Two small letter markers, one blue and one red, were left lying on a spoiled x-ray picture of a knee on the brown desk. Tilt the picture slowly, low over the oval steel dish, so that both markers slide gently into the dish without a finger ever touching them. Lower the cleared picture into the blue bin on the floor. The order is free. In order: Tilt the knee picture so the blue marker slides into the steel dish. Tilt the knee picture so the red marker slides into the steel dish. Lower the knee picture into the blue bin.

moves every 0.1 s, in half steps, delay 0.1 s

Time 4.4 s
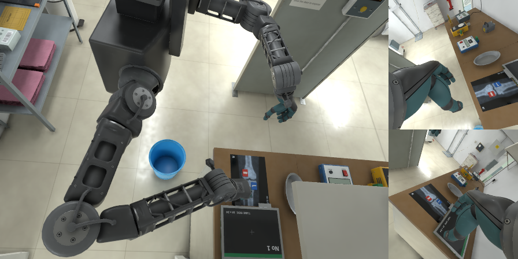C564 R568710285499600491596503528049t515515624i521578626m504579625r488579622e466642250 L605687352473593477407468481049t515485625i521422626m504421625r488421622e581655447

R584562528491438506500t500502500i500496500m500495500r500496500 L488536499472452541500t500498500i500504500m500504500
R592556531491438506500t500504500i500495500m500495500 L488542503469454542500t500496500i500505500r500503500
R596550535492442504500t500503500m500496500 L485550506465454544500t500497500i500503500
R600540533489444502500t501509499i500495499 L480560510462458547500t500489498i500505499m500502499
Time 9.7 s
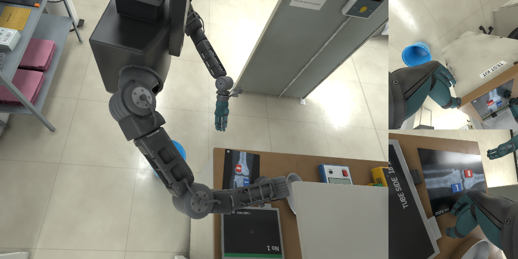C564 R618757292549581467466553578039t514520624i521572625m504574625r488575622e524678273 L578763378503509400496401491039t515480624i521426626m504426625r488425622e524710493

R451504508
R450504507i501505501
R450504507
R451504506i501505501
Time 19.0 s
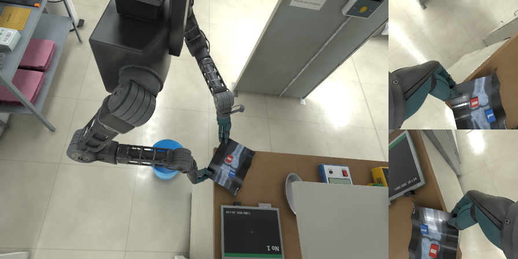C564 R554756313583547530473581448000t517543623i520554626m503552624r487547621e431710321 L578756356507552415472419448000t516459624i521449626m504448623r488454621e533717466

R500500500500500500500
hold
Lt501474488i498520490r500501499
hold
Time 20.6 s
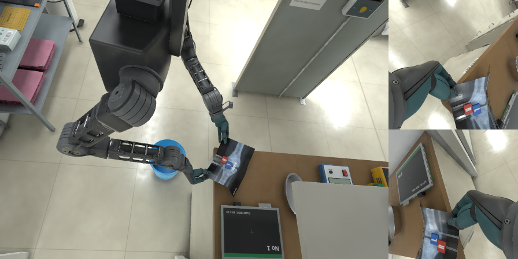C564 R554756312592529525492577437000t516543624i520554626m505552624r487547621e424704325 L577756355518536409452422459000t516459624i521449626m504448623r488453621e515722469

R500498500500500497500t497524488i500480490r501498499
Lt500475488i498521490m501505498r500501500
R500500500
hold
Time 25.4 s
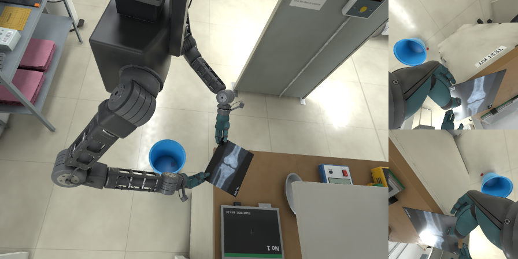C564 R552765311590509543495599491038t515520624i520574625m504573625r487573622e428699298 L578765358500509400495401491039t515481624i521425625m504428625r488427621e517722470

Ri501500500m500501500
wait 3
R498500499
L500500503
hold
R498500499 L499500504
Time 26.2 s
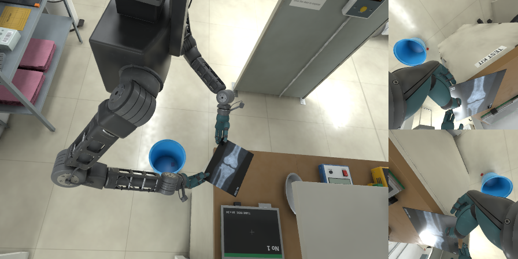C564 R552765311590509543495599491040t515520624i521574625m504574625r487574622e428699298 L578765358499509400495401491039t515481624i521426626m504427625r488426622e517722471

R492498497 L500500507
R482498491 L500498517
R471498486 L500496533
R460496480 L500496547
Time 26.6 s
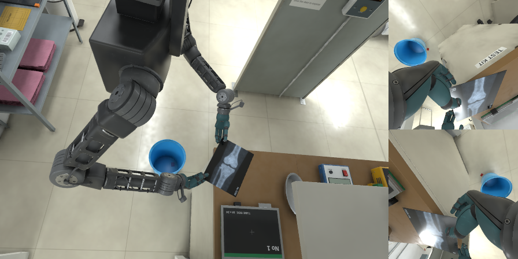C564 R550765310590509543495599491040t515520624i521574625m504574625r487574622e426697297 L578764360499509400495401491039t515481624i521426626m504427625r488426622e516721472

R451494476 L500496557
R446494475 L500496557
R451496476 L499496554
R460496480e483458480 L501496546
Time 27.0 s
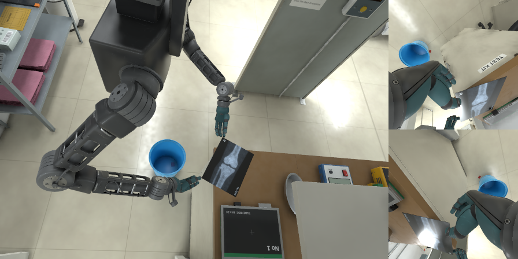C564 R541764305590509543495599491040t515520624i521574625m504574625r487574622e421688293 L578764371500510400495401490039t515481624i521427626m504427625r488426622e514719480

R472498487e490472487 L499498532
R483498492 L501498518
hold
R498500499
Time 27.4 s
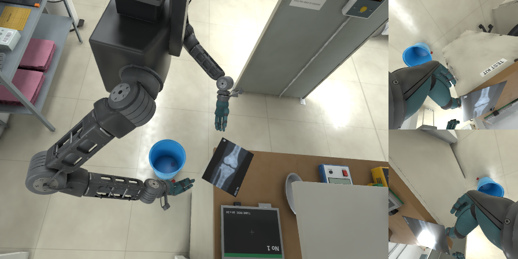C564 R535763302590509543495599491040t515520624i521574625m504574625r487574622e419682290 L578763378500509400495401491039t515481624i521427626m504427625r488426622e513717486

hold
hold
B500502500
B498511500
B496526500
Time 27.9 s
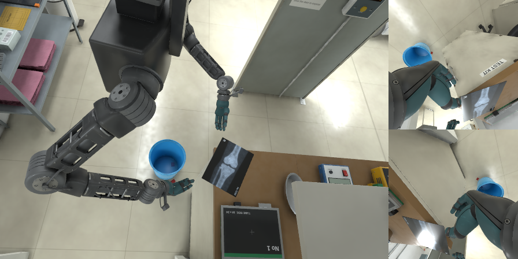C564 R534763302590509543495599491040t515520624i521574625m504574625r487574622e418682292 L578763378499509400495401491039t515481624i521427626m504427625r488426622e513717487

L498502506 B493542500
B491553500
B490559500
B491560500
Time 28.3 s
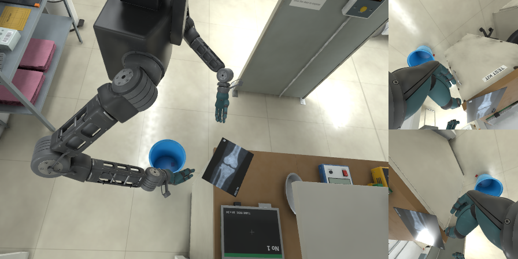C564 R535763320590509543495599491040t515520624i521574625m504574625r487574622e419682312 L578763396499510400495401491039t515481624i521427626m504427625r488426622e513717507

B491557500
B492549500
B494536500
B496521500
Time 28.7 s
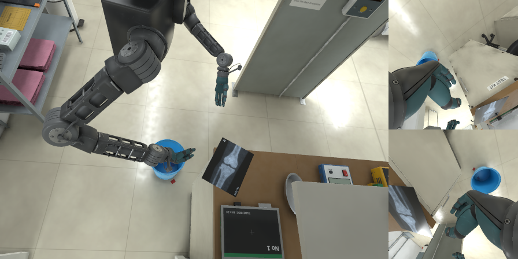C564 R535763344590509543495599491040t515520624i521574625m504574625r487574622e420682333 L579763419499510400495401490039t515481624i521427626m504427625r488426622e514717528

B499507498
B500499490
B500497479
B500499467
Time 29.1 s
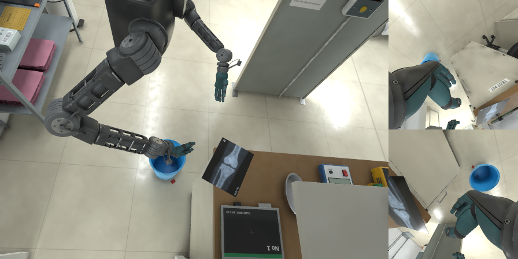C564 R534763345591509541495599491040t515520624i521574625m504574625r487574622e417682336 L579763420498509400494401491039t515481624i521427626m504427625r488426622e516717529

B500501456
B500501446
B500501437
B500500429
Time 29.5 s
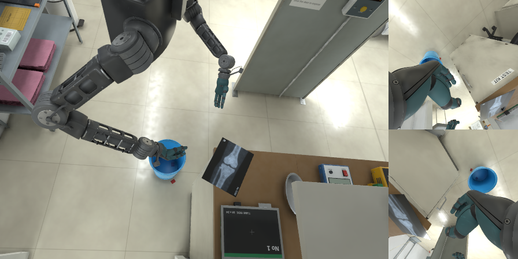C564 R521763339595509529493599492040t515520624i521574625m504574625r487574622e403682346 L575763407485509402493401491039t515481624i521427626m504427625r488426622e529717523

B500500423
B500500420
B500500418
B500500417
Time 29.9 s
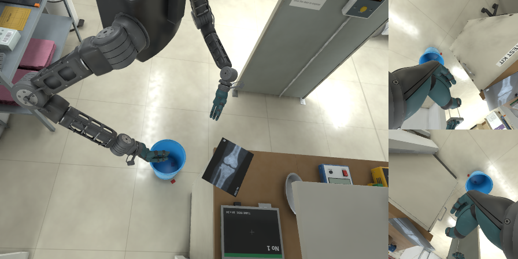C564 R499763333599509508492599493040t515520624i521574625m504574625r487574622e384682366 L567763387463509407492401493039t515481624i521427626m504427625r488426622e547717510

B500500418
B500500422
B500500427
B500500434
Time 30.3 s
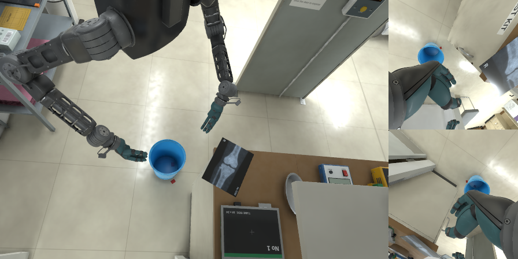C564 R477763331599509487490599495040t515520624i521574625m504574625r487574622e373682384 L555763371445509417490401495039t515481624i521427626m504427625r488426622e559717497

B500500442
B500500452
B500500462
B500500473
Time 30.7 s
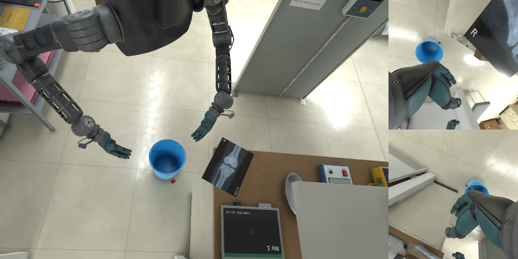C564 R457763334595509469490599497040t515520624i521574625m504574625r487574622e365682406 L541763358431509428490401497039t515481624i521427626m504427625r488426622e569717481

B500500485
hold
hold
hold
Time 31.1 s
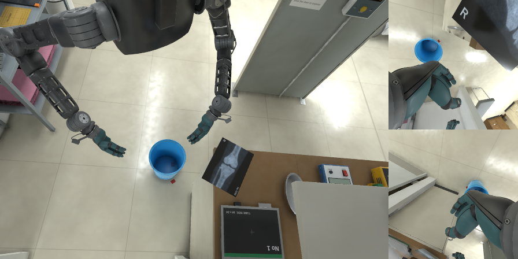C564 R453763335593509465490599497040t515520624i521574625m504574625r487574622e364682409 L538763356428509431490401497039t515481624i521427626m504427625r488426622e570717478

hold
R506496499496496502500t500494500i500506500m500507500r500507500 L500500503
R511492498490490503500 L501500508
R521486498484480505500 L501500516500502500500
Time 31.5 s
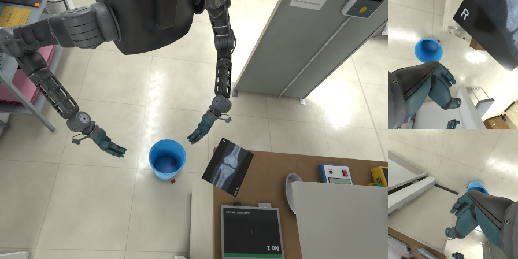C564 R454763335594509467489599495045t515517624i521577625m504577625r487577622e364682409 L538763357428510431489401497039t515481624i521427626m504427625r488426622e570717478

R530482500477472508500 L500500523
R540476500467460510500t500499500 L503498532500502500500
R546474502460454513500 L506498539500504500500
R549476502455448516500 L508498543
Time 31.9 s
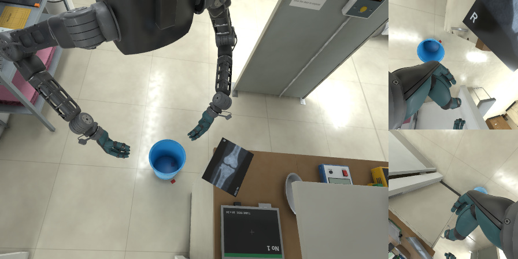C564 R462758335599512491486594470052t515514624i521580625m504581625r487581622e363682402 L539763363427510432489401497039t515481624i521427626m504427625r488426622e572715484

R546478502454448518500 L509498542500504500500
R542482504454446518500 L509498544
R539486504455446516500 L512496541500504500500
R538490506455446516500 L513496542500504500500
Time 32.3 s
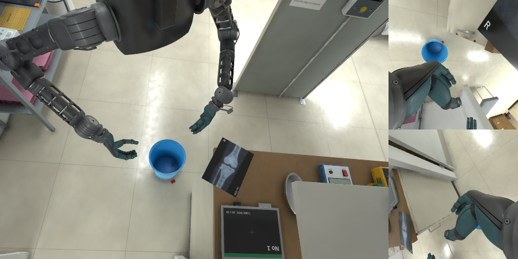C564 R471755337594527523493577437052t515514624i521580625m504581625r487581622e363682390 L541762372425510434489401497039t515481624i521427626m504427625r488426622e574711492

R535492506455446516500 L514496541500504500500
R532496507455444516500 L515496544499504502500
R531500506456444515500 L516496542499504502500
R529502504459444514500 L518494539500504500500
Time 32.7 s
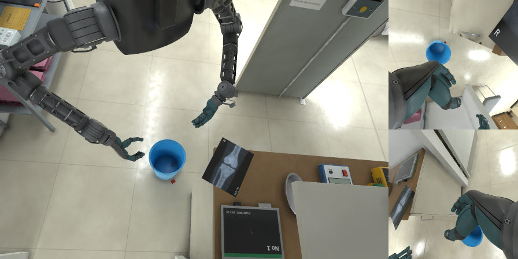C564 R477755339576548545515554417052t515514624i521580625m504581625r487581622e364680376 L544761381424509436489401498039t515481624i521427626m504427625r488426622e577706498

R528506506459442514500 L518494539500504500500
R528506506460440513500 L521494538500504500500
R528506506463438512500 L521494538
R527508508464438511500 L523492540500504500500
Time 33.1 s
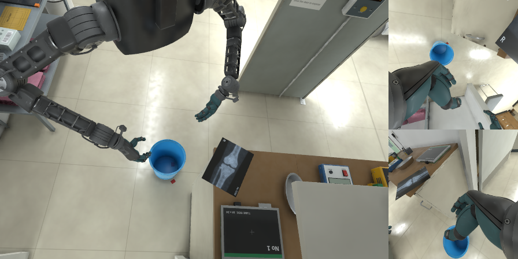C564 R482757341548569555546533418052t515514624i521580625m504581625r487581622e369680363 L548760389422510438489401498039t515481624i521427626m504427625r488426622e581700504

R528508509467436508500 L523492540
R530508510468434506500 L524492538500504500500
R528506509470434503500 L524492535
R528506509472434501500 L525492534
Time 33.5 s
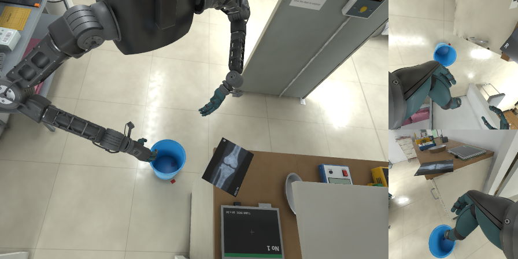C564 R487759342519583553578520441052t515514624i521580625m504581625r487581622e376684355 L552758396421510440489401498039t515481624i521427626m504427625r488426622e584693509

R528506509473432500500 L526492535500504500500
R532502511475430496500 L528492536
R530502510478430496500 L529490534
R530500510479430494500 L526490535499502502500
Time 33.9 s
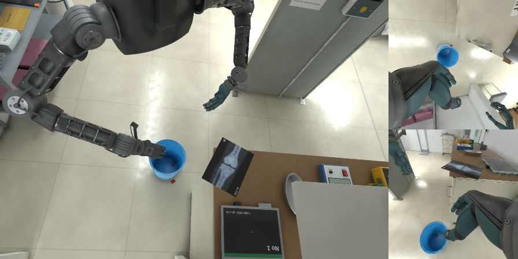C564 R491760344499590543596512476052t515514624i521580625m504581625r487581622e383689351 L557757403420510442489401499039t515481624i521427626m504427625r488426622e586688512

R530500510482430491500 L528490533499504502500
R528498509483430490500 L529492532
R527498508486430489500 L529490532500502500500
R530496507487430488500 L530490533500502500500
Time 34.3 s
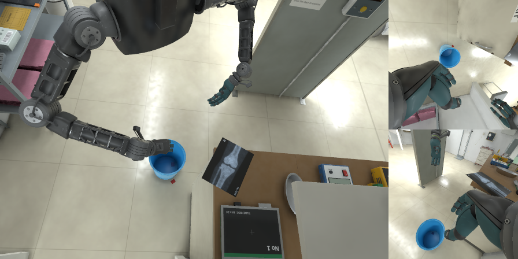C564 R497760345487596526597507524052t515514624i521580625m504581625r487581622e394695346 L563755409418509443489401499039t515481624i521427626m504427625r488426622e588681516

R530494507491430486500 L532490531500504500500
R527492508492430484500 L532490531
R525492506492430484500 L530490530500502500500
R525492506495432484500 L532490531500502500500
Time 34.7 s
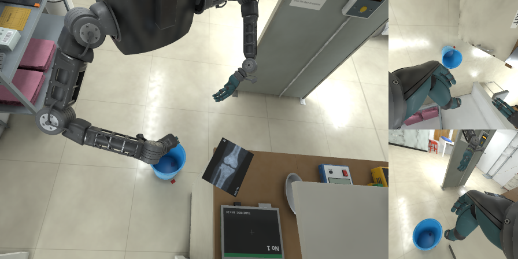C564 R503759346488599511570501572052t515514624i521580625m504581625r487581622e409699341 L570752417417510445489401499039t515481624i521427626m504427625r488426622e590674519

R525490504498432483500 L533490530500504500500
R522488504500432483500 L531488528
R520488503502434484500 L530490527
R516490502504444485500 L526492525500502500500e500484507
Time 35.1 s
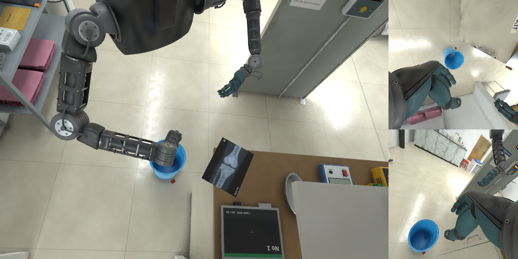C564 R508757347494600507534496594052t515514624i521580625m504581625r487581622e418700338 L576750422416510446489401499039t515481624i521427626m504427625r488426622e589671521

R512492501504454488500 L521494518
R508494499502470491500 L513494512
R506496499501482496500 L507498508
R500498500501492498500 L505498504
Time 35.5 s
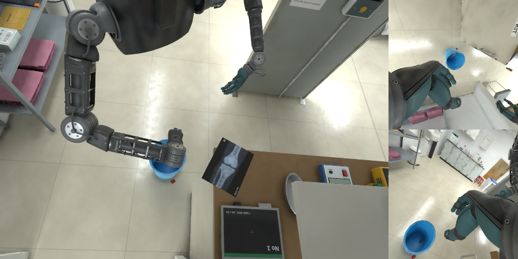C564 R510756347500600508504492600052t515514624i521580625m504581625r487581622e428700336 L580749426416510447489401500039t515481624i521427626m504427625r488426622e589668522

L502500501
R500500500
R500500500500500500500
hold
R500504500 L500504500
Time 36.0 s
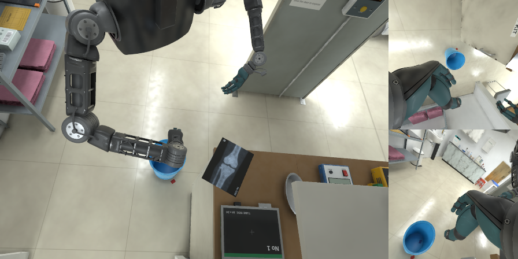C564 R510755347500600508502492600052t515514624i521580625m504581625r487581622e428700336 L580749426416510447489401500039t515481624i521427626m504427625r488426622e589668522

R500514500e501512498 L500512500e501514498
R500524500e500524497 L500524500e503524500
R500532500e500534497 L500532500e503534500
R500538500e500540500 L500538500e500540500
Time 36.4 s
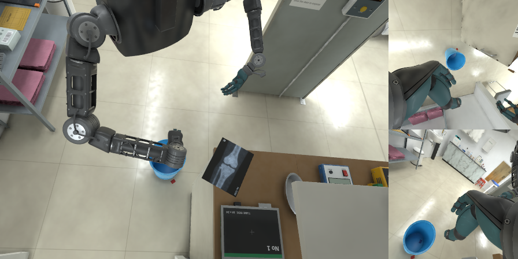C564 R510760347500600508502492600052t515514624i521580625m504581625r487581622e428704336 L580753426416510447489401500039t515481624i521427626m504427625r488426622e589673522

R500548500e500546503 L500548500e500548497
R499556502e502548504 L500556500e501552496
R500552500e502544501 L500552500e502548497
R500544500e500542500 L500544500e501544498
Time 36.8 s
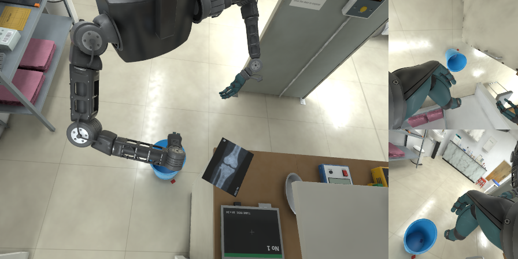C564 R510771347500600508502492600052t515514624i521580625m504581625r487581622e428713336 L580764426416510447489401500039t515481624i521427626m504427625r488426622e589682521

R501540498e500542500 L500542500e500542500
R500542500e500542500 L500542500e501544498
R500542500e500542500 L500540500e500542500
R500542500e500542500 L500542500e501542498
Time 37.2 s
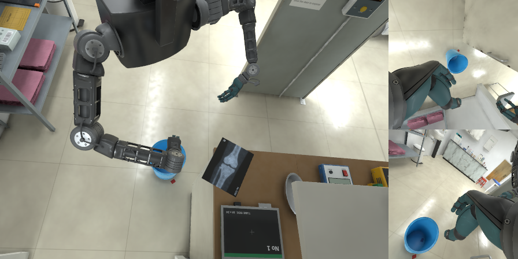C564 R510778347500600508502492600052t515514624i521580625m504581625r487581622e428720336 L580771426416510447489401500039t515481624i521427626m504427625r488426622e589689521

R500542500e500542500 L500542500e501542498
R500540500e500542500 L500542500e500542500
R500540500e500542500 L500538500e500542500
R500542500e500542500 L500542500e500544500
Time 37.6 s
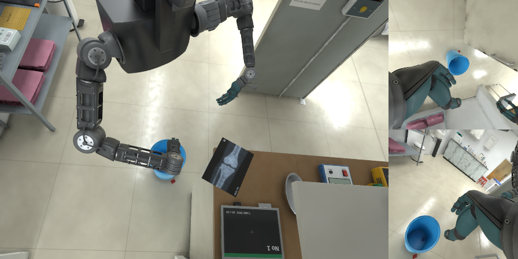C564 R510787347500600508502492600052t515514624i521580625m504581625r487581622e428728336 L580780426416510447489401500039t515481624i521427626m504427625r488426622e589698521

R500544500e500542500 L500542500e501544498
R500540500e500542500 L500542500e501542498
R500542500e500542500 L500542500e501542498
R500542500e500542500 L500542500e500542500
